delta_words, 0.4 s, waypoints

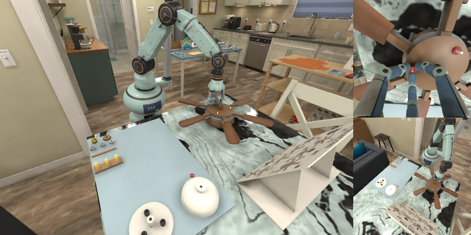R 227 475 845, 1 100 0, 11 0 -99, 13, tips 0 -13 147, 13 8 147, -12 8 147. Base. Camera 574, 0 57 82, 100 0 0

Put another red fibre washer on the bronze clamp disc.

R right 0 open 8t500495500i505502500m496502500 B500500500
